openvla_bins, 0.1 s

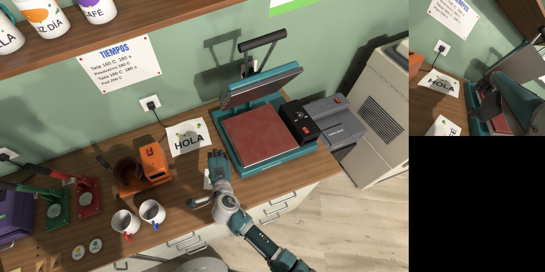R 32 105 858, -1 -3 100, -11 -99 -4, 42, tips 15 18 125, 21 75 125, 4 75 126, -12 76 121, -28 78 110. Camera 951, -12 -51 -85

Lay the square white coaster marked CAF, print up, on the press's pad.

128 131 135 114 130 131 111 128 128 128 128 128 128 128 128 128 128 128 128 128 128 128
